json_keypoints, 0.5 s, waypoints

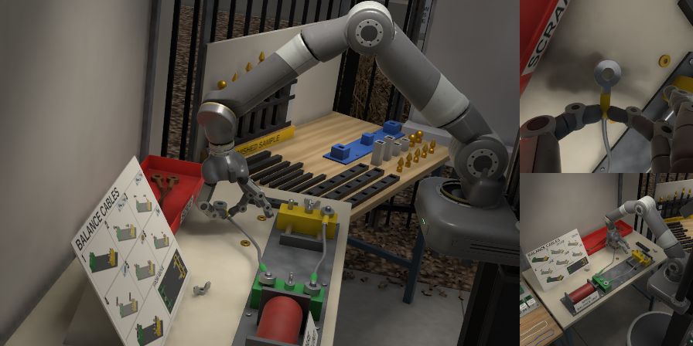R 611 -56 894, -19 -9 -98, -88 -43 21, 5, tips 0 -17 158, 30 96 175, 0 11 160, -30 96 176. Camera 548 1756 1751, 0 -93 -38, -99 -5 13
{"arm": {"points": [634.0, -45.5, 1011.5, 622.2, -51.2, 891.6, 600.5, -61.7, 896.8], "thumb": [0.0, -17.4, 158.0], "index": [30.3, 95.6, 175.5], "middle": [0.0, 10.6, 160.3], "ring": [-30.3, 95.7, 175.6]}}

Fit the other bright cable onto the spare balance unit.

{"arm": {"points": [606.5, -47.5, 1036.7, 591.7, -52.8, 917.3, 573.3, -59.4, 921.5], "thumb": [0.0, -4.6, 150.8], "index": [30.3, 94.9, 176.3], "middle": [0.0, -10.3, 146.3], "ring": [-30.3, 95.4, 176.0]}}
